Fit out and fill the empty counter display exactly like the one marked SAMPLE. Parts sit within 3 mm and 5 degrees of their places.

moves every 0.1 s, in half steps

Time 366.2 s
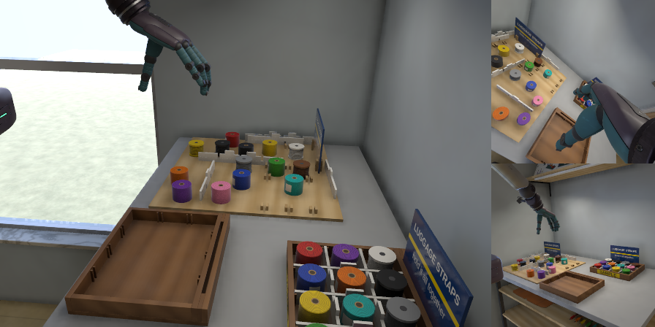C525 R467542429500600500600500500096t515488623i521606624m504606625r487607622l472604602e369437419

R498498498
B501504500
B504513500
B509527500
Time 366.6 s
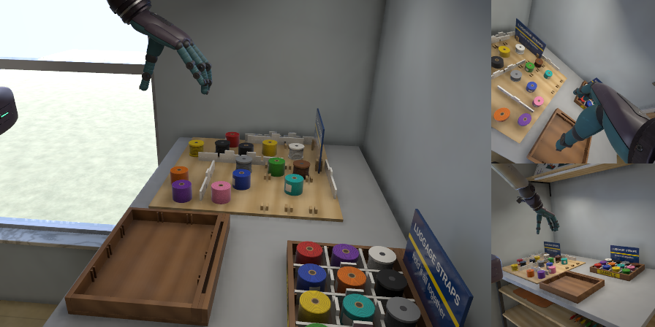C525 R468541431500600500600500500096t515488623i521606624m504606625r487607622l472604602e369437421

B514540500
B517551500
B519558500
B520561499
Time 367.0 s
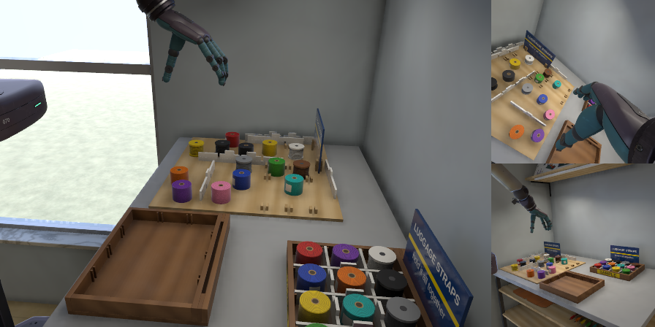C525 R475542453500600500600500500096t515488623i521606624m504606625r487607622l472604602e376437440

B520560499
B519556500
B516549500
B513540500
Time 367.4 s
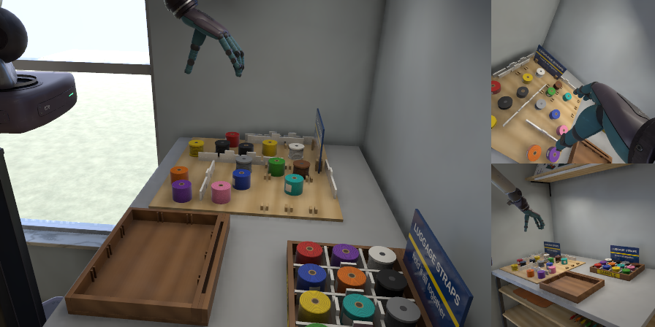C525 R483542476500600500600500500096t515488623i521606624m504606625r487607622l472604602e384437464

B509527500
B505514500
hold
hold
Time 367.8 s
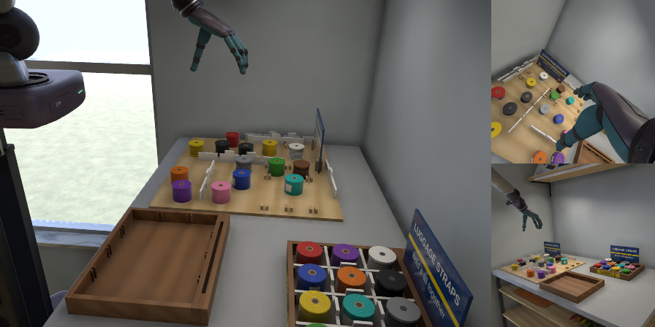C525 R485541481500600500600500500096t515488623i521606624m504606625r487607622l472604602e386437472

hold
hold
hold
hold
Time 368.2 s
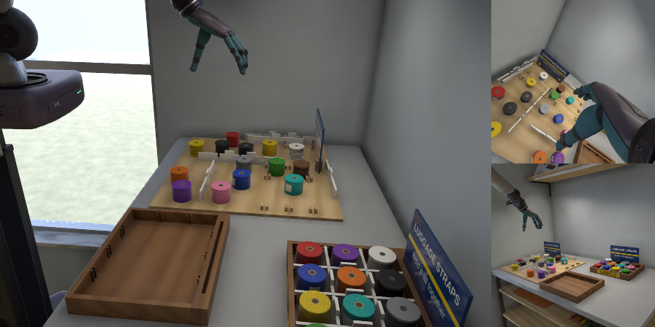C525 R485542481500600500600500500096t515488623i521606624m504606625r487607622l472604602e386437471

hold
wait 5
R496498496
hold
hold
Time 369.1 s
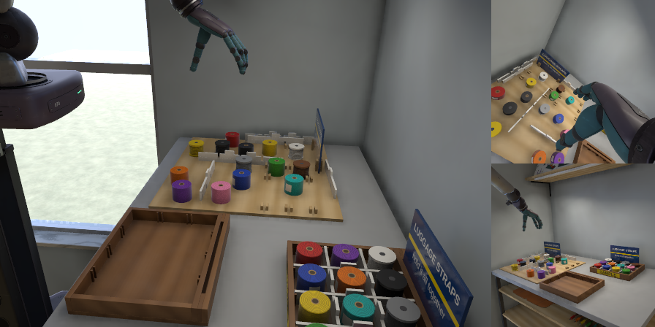C525 R484541481500600500600500500096t515488623i521606624m504606625r487607622l472604602e386437471

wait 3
Ri501500500r500492501l500499501
Ri502500500m501500500r500462496l502480507
Rm502500500r502437471l505448498
Ri502500500m502500500r502448450l507438471
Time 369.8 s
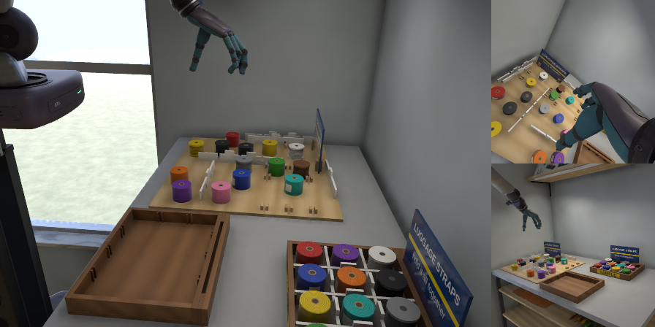C525 R484542481500600500600500500096t515488623i523605624m505606625r487565615l474579609e386437471

Rr502475452l505460452
Rr501496474l502487464
Rl500500483
hold
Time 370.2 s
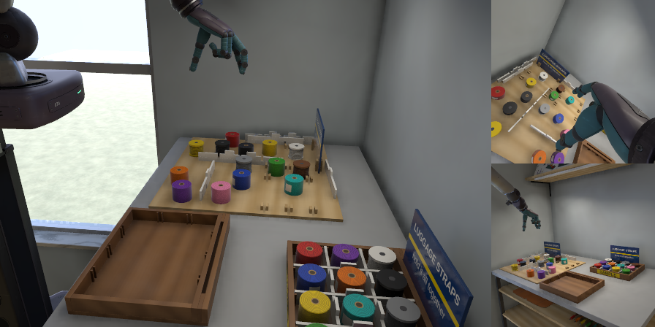C525 R484542481500600500600500500096t515488623i524605624m506606625r490540568l478538563e386437471

R504502500t500511501i500485501m500488500r500500498l500501497
R518506506t500512501
R538514515t500514501i500488500m500488500
R558522523t500512500i500489500m500488500
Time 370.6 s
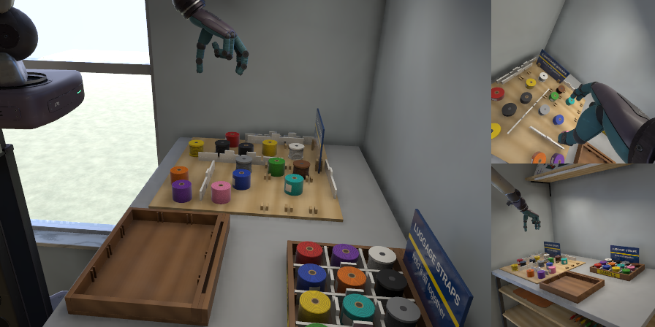C525 R487542482500600500600500500077t515500624i524590625m506594625r490540566l478539560e389438473

R578532533500502500500t500512500i500488500m500488500
R597540539500504500500t500512500i500488500m500488500
R609546546t500511500i500488500m500488500
R617548550500504498500t500510500i500488500m500488500
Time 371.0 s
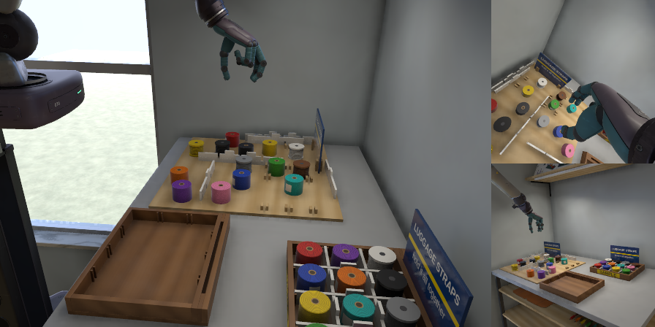C525 R501548487499600500600501499047t515515625i524575626m506579625r490540566l478539560e403443479

R621550550500506498500t500509500i500487500m500488500
R623550550502506498500t500510500i500494500m500488500
R623550550502506498500t500510500i500494500m500495500
R623550550t500506500m500494500
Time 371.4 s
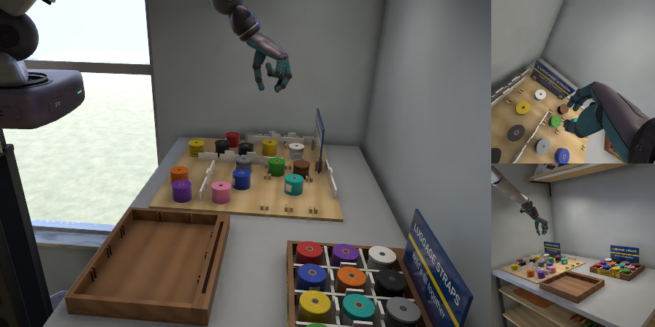C525 R520556495499600500600501496023t515527625i524564626m506565626r490540566l478539560e420454487

R621550550500506498500t500504500m500497500
R619550550t500502499i499498499m500498499
R611548546500506498500t500508498i499496499m500496498r500500499l501500498
R599546543t500502500i500501500m500499500r500501500l501500500
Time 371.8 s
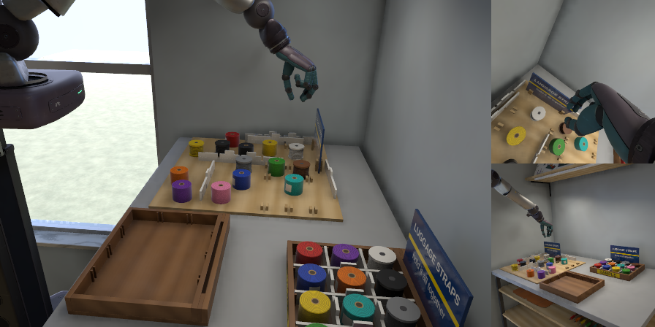C525 R539564503499600500600501493014t515532624i523560625m506561625r490540566l478539559e434469493

R584542535m500500501r500500501
R570538529r500500501l500500501
R554536521500502498500
R538532515
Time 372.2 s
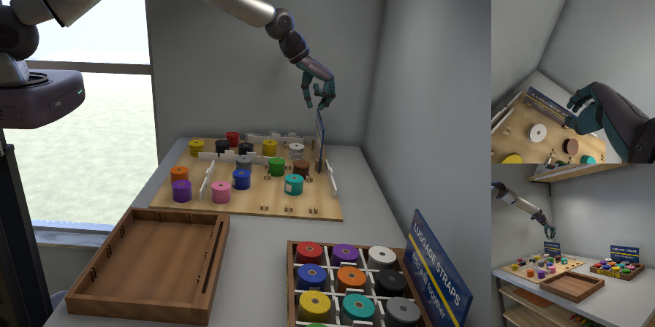C525 R552570508500600500600500492014t515532624i524562625m506561626r490540566l479539560e443483495

R524526510
hold
hold
hold
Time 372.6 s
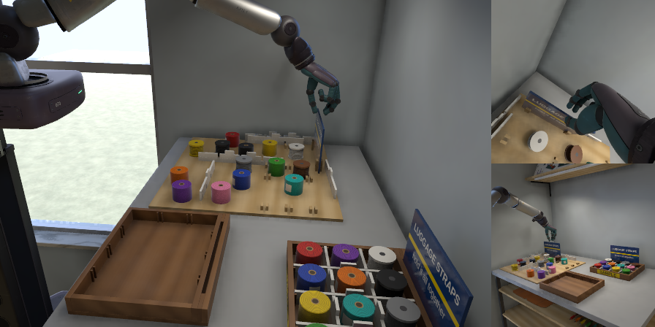C525 R555574509500600500600500491015t515532624i524562625m506561626r490540566l479539560e446488496

hold
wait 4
R498504498
R500512498
R500524496502500500500
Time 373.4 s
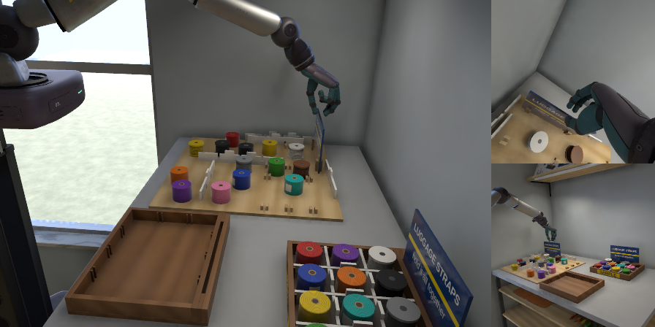C525 R555575509500600500600500491015t515532624i524562625m506561626r490540566l479539560e446489496

R500530496
R498534496
R498532498
R498526498
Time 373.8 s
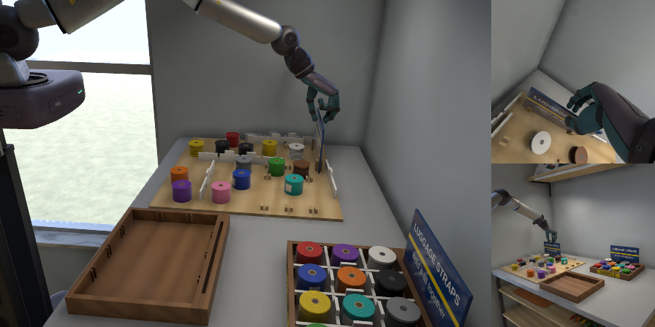C525 R555580509500600500600500491015t515532624i524562625m506561626r490540566l479539560e447492496

R498520498
hold
hold
hold
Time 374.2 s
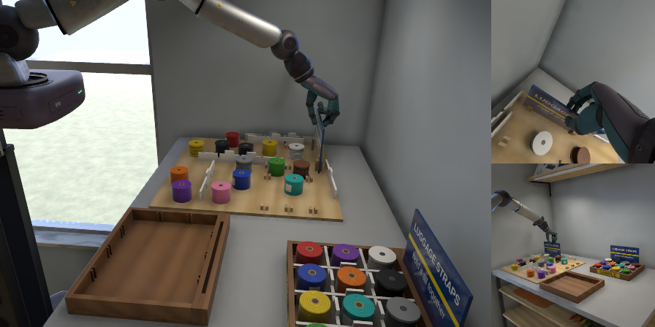C525 R555583509500600500600500491015t515532624i524562625m506561626r490540566l479539560e448493496

hold
Rt500505500i500495500m500495500
hold
R498498498t500505500i500494500m500494500
Rt500505500i500494500m500494500
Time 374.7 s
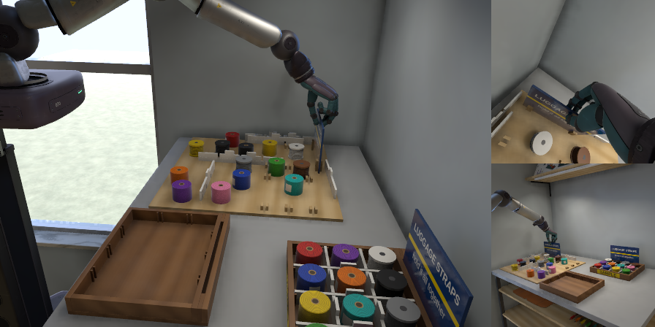C525 R555583509500600500600500491004t515537625i524556626m506556626r490540566l479539560e448493496

Rt500505500i500494500m500494500
Rt500502499i500498499m500498499
Rt501507497i499498498m500498497r500500498l500500498
Rr500500497l501500497
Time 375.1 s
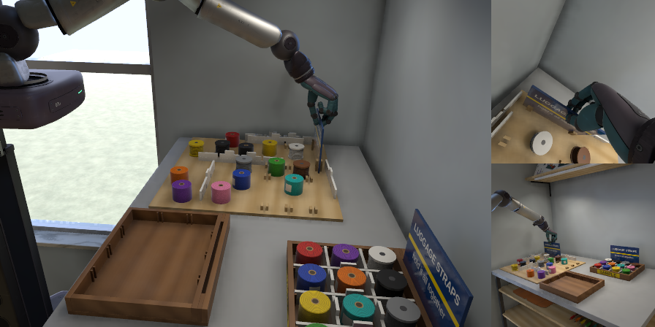C525 R555583509500600500600500491002t515538624i524555625m506554625r490540565l478539559e448493496

Rt501508497i499497499m500496498r500500497
Rt500507498i499496499r500500497l501501497
hold
Rr500500497l500501498
hold
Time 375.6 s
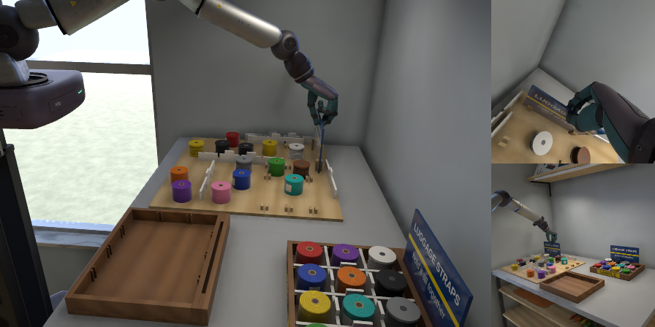C525 R555583509500600500600500491001t515538624i524554625m507554625r490540561l479540555e448493496

hold
R498480498r500501499l500501499
R498462498
R498434498
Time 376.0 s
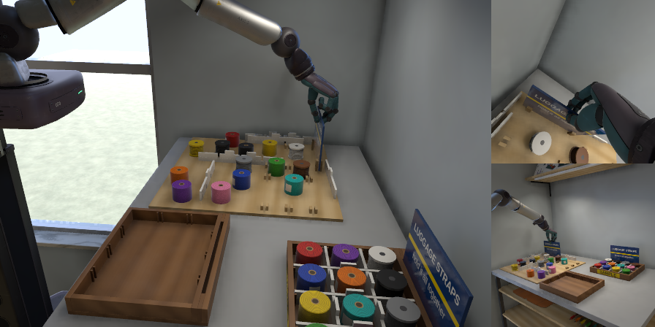C525 R556580509500600500600500491001t515538624i524554625m507554625r490541560l478541554e447492496

R494418490
R479414462
R463424429
R445446397
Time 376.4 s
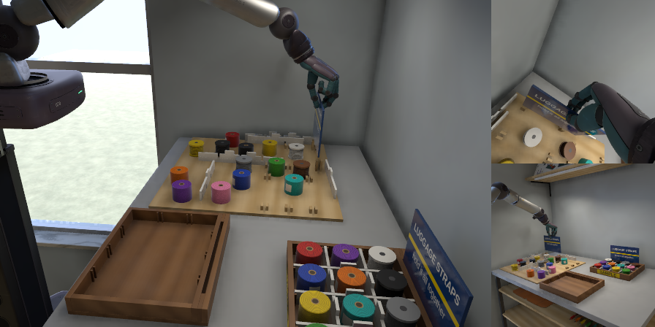C525 R553568503500600500600500491001t515538624i524554625m507554625r490541559l478541554e444483493

R436468379
R430486371
R428496369
R428500367
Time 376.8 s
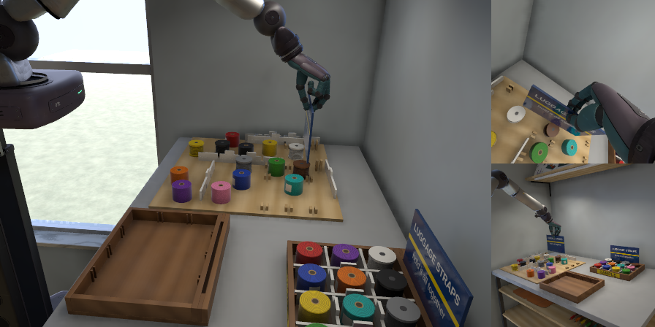C525 R542565484500600501600500491001t515538624i524554625m507554625r490541559l478541554e438469483

R428502367
R428502365
R428504365
R428504365
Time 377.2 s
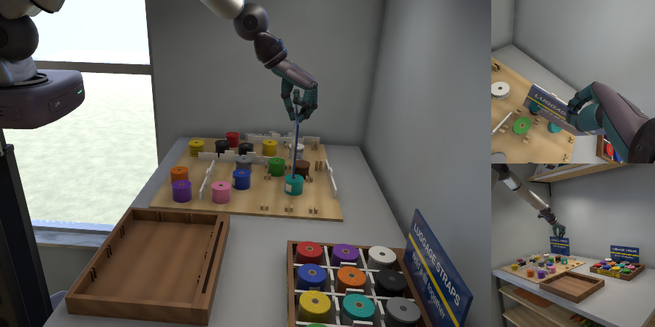C525 R531566464500600500600500491001t515538624i524554625m507554625r490541559l478541554e433461469

R428504367
R428504367
R430502367
R430502365
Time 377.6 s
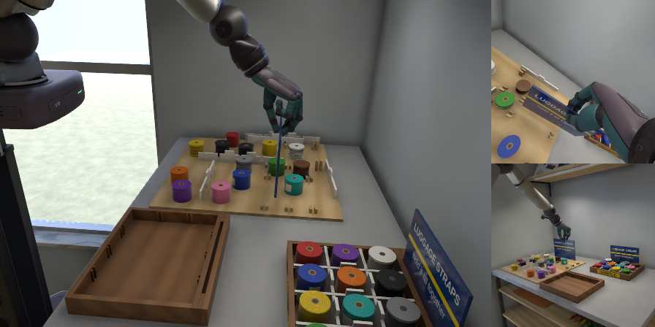C525 R520567443500600500600500491001t515538624i524554625m507554625r490541559l478541554e427457452

R430502365
R428504365
R428504367
R428504367
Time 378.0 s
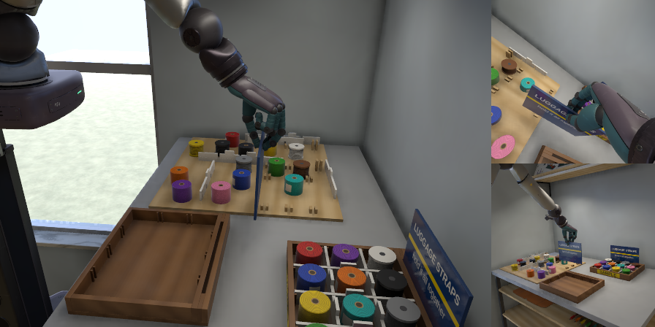C525 R509568423500600500600500491001t515538624i524554625m507554625r490541559l478541554e418456434

R428504367
R430504369
R432506373
R436508385
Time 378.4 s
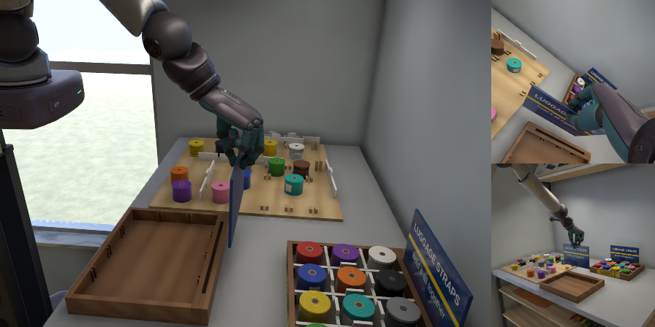C525 R498569403500600501600500491001t515538624i524554625m507554625r490541559l478541554e407458418

R443508395
R451512411
R461516427t502507498i500497499r500501499
R471522450
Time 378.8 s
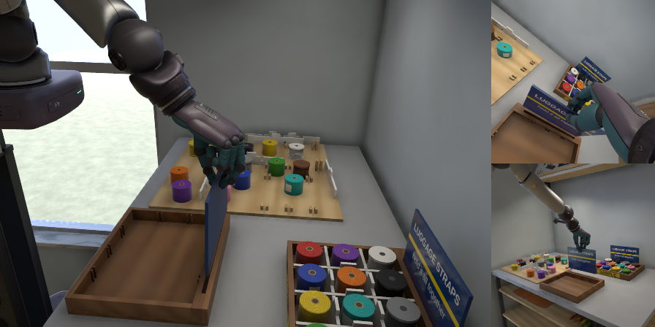C525 R490571389500600501600500491001t516538624i524554625m507554625r490541559l478541554e398462408

R482524470
R490520486498500500500
hold
hold
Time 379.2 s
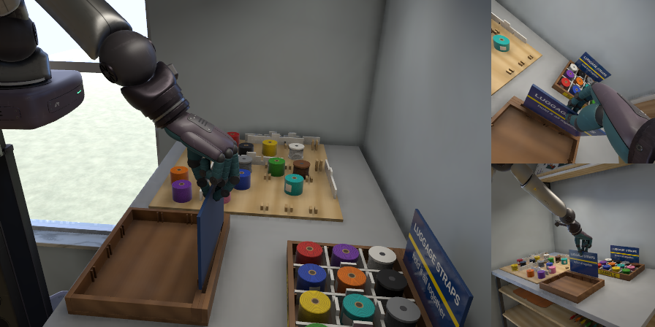C525 R489574386500600500600500491001t516538624i524554625m507554625r490542559l478541554e397465405

hold
hold
hold
hold
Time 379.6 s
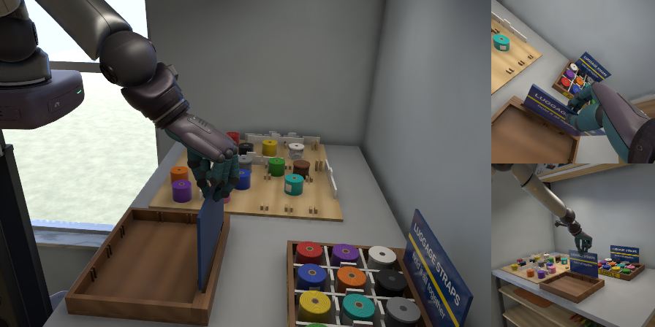C525 R489574386500600500600500492001t516538624i524554625m507554625r490542559l478541554e397465405

R498496504
hold
hold
hold
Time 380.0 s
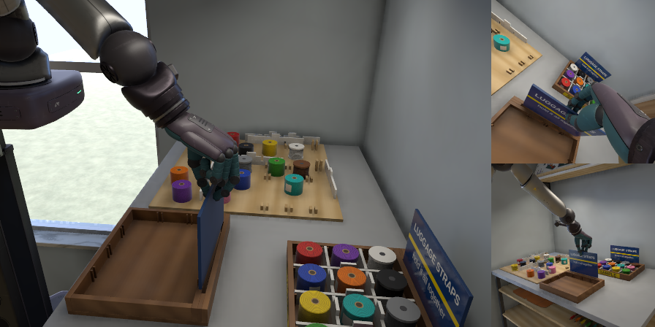C525 R489574386500600500600500492001t516538624i524554625m507554625r490542559l478541554e397464405

hold
Rt500507498l501499500
hold
hold
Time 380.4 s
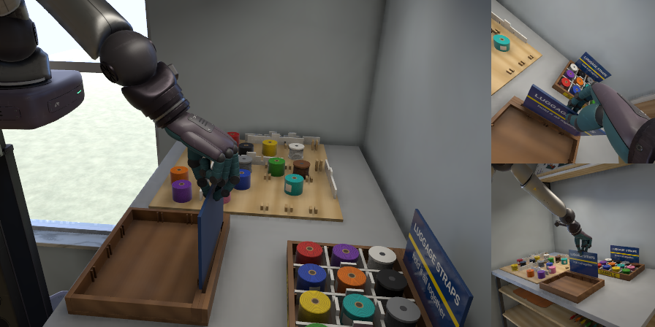C525 R489574386500600500600500492001t516538624i524554625m507554625r490542559l479540554e397464405

Rm499497499l501499500
hold
hold
hold
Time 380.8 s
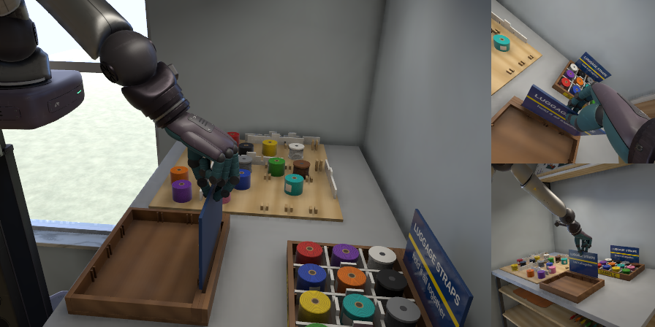C525 R489574386500600500600500492001t515538624i524554625m506554626r490542559l479540554e397464405

hold
hold
R500496502504498500500
R504496500508496498500
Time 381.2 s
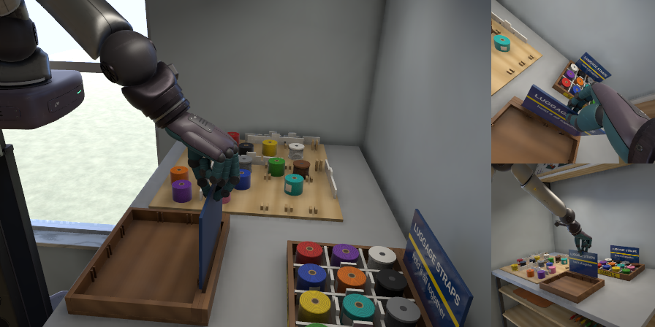C525 R489574387500600501600500492001t515538624i524554625m506554626r490542559l479540554e397465405

R504498500
R502502498
R498504500502500500500
R498506502
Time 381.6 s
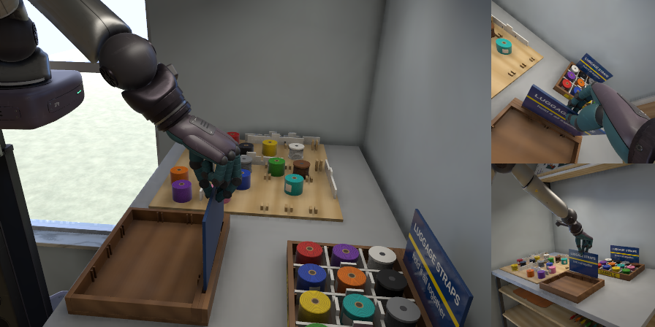C525 R490575386501600504600500493001t515538624i524554625m506554626r490542559l479540554e396467402

R498508500
R498508500
R498508498498500500500
R498508500
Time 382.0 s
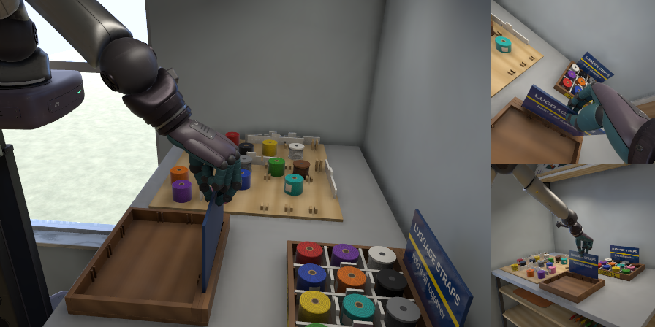C525 R490576386500600503600500493001t515538624i524554625m506554626r490542559l479540554e397468402

R498506504494500500500
R498506508494500500500
R498502508494500500500
hold
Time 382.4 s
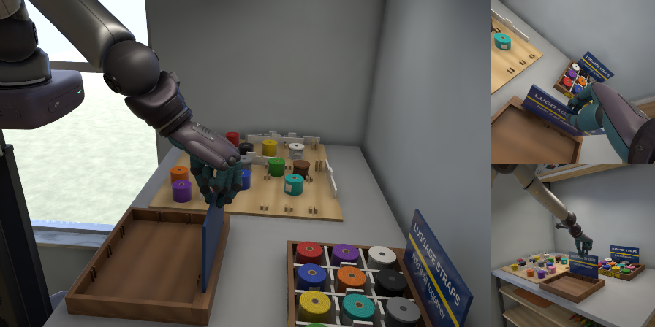C525 R490577386500600500600500493001t515538624i524554625m506554626r490542559l479540554e398467403

hold
hold
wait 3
R496508504
R494516504498500500500
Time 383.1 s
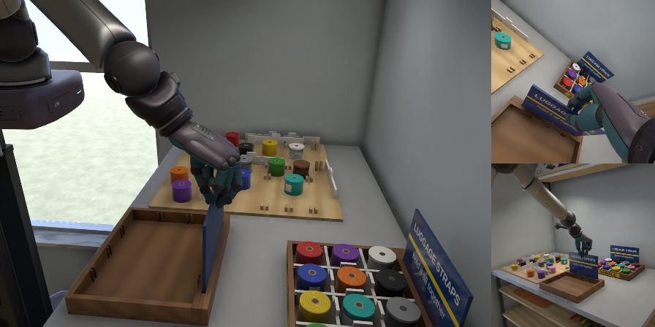C525 R490578387500600500600500493001t515538624i524554625m506554626r490542559l479540554e399467403

R492522504
R494522504
R494516502
R494512502
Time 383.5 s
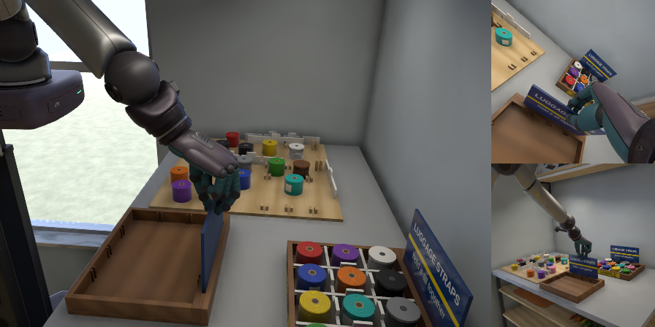C525 R489581387500600499600500493001t515538624i524554625m506554626r490542559l479540554e400468402

hold
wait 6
Rt500503499i500498499m500498499
Rt500501500i500499500m500499500
Rt500498500i500502500m500502500
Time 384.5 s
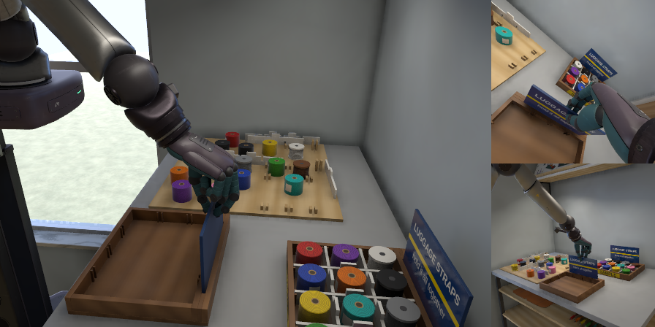C525 R489582387500600499600500493003t515537625i525555626m506555626r490542559l479540554e400469402

Rt500496500i500504500m500505500
Rt500494499i501508500m500508499r500500502l500500502
Rt500496500i499506500m500506500r500500503l499500503
Ri499503500m500503500r499500504l500500503
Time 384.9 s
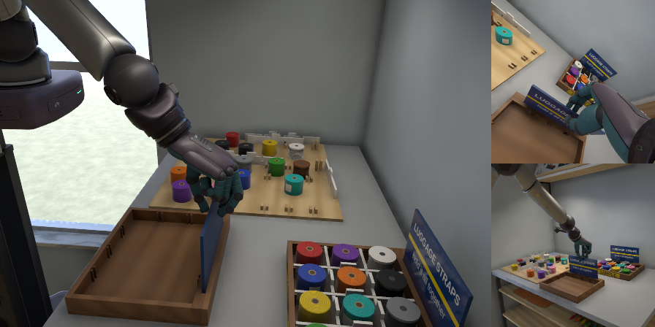C525 R489582387500600499600500493015t515532624i524562625m506562625r491542561l479539556e400469402

Rl500500504
R498490500r500500502l500499502
R498474500r500500502l500500502
R498454510
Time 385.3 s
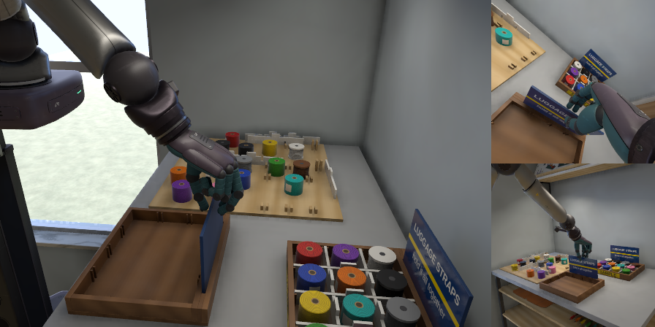C525 R489580387500600499600500493015t515531625i524562625m506562626r490541564l478539559e399468402

R498438528500498498500
R497434560500492500500r500499501
R497440594500480500500
R498450616500468500500r500499501
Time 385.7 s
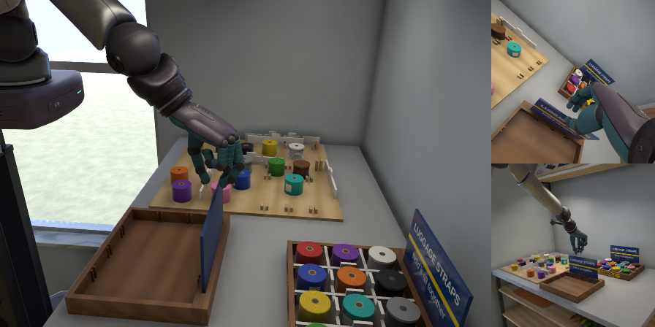C525 R489571396500600499600500498015t515531625i524562625m506562626r490541565l478539559e397462408

R498460622500458500500
R496468620500452500500
R496472616500448500500
R496474616502448500500
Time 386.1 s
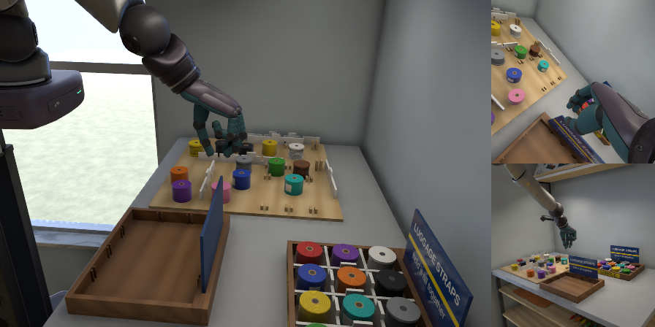C525 R490566415500600499597500523015t515531625i524562625m506562626r490540566l478539559e395459410

R498474616502448500500
R498474614502448500500
R498474614500448500500
R496476614500448500500
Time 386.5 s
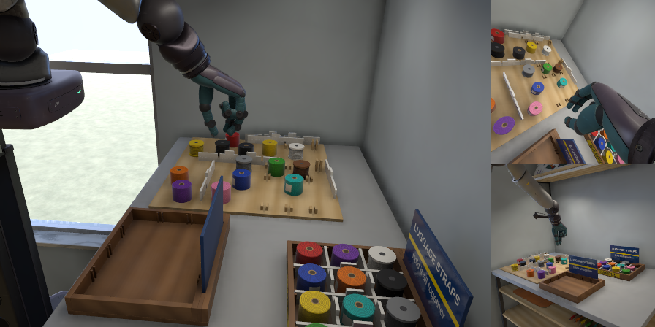C525 R490562432500600499587500549015t515531625i524562625m506562626r490540566l478539559e395460409

R496476616500448500500
R496476616502448500500
R498474616502448500500
R498474614502448500500
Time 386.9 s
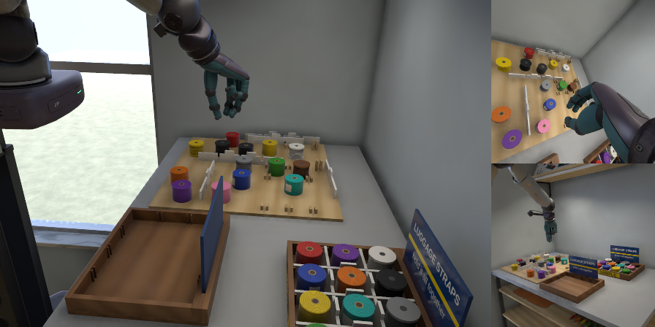C525 R490559450500600500570500572015t515531625i524562625m506562626r490540566l478539559e399461409

R498474614500448500500
R496474614500448500500
R496474616500448500500
R498474614500448500500
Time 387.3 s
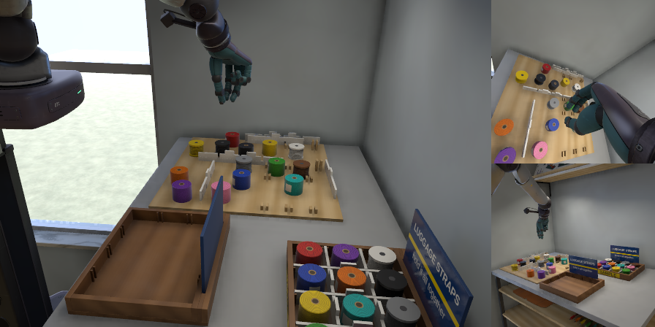C525 R490555468500600500547500588015t515531625i524562625m506562626r490540566l478539559e406463411

R498476614500448502500
R498476614500450502500
R496476614502454502500
R495476606502462500500
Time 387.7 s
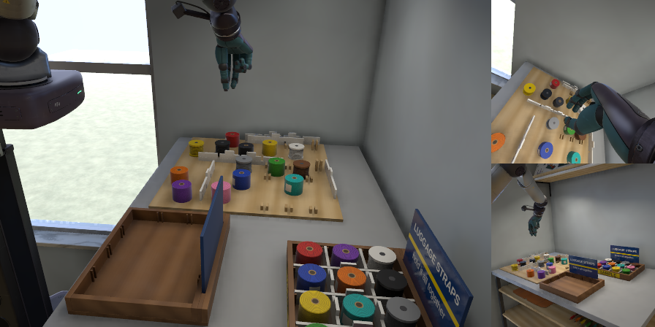C525 R491551485500600500522500597015t515531625i524562625m506562626r490540566l478539559e416466415

R495478594502472500500
R497482578
R497486562500490500500
R499490542
